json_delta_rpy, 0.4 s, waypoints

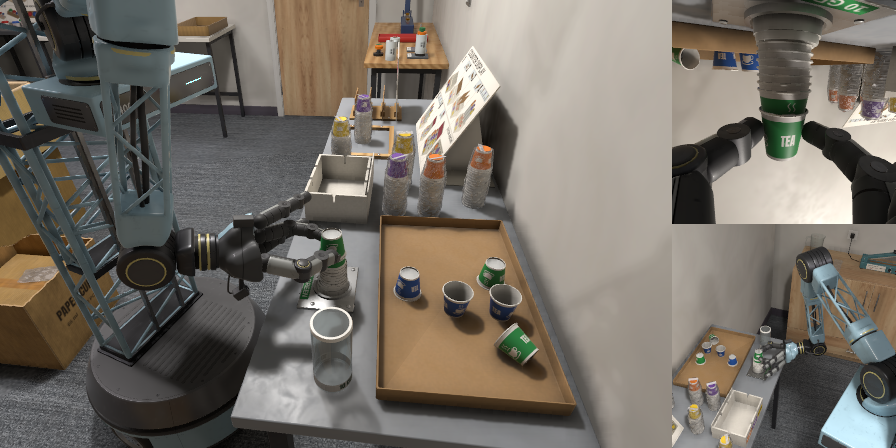R 638 -118 947, 75 64 -17, -65 76 1, 35, tips 0 -31 176, 30 116 164, 0 27 178, -30 118 163. Base. Camera 896 -613 1387, -34 74 -58, 91 41 -2

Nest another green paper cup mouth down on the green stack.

{"arm": {"position": {"x": -0.5, "y": -0.9, "z": -12.4}, "rotation": {"roll": -0.1, "pitch": 0.0, "yaw": -0.1}, "grip": 0.24, "thumb": {"thumb_x": 0.0, "thumb_y": -1.0, "thumb_z": 0.0}, "index": {"index_x": 0.0, "index_y": 0.6, "index_z": 0.2}, "middle": {"middle_x": 0.0, "middle_y": 1.0, "middle_z": 0.0}, "ring": {"ring_x": 0.0, "ring_y": 0.4, "ring_z": 0.0}}, "base": {"forward": -0.1, "left": 0.0, "turn_left": 0.0}}
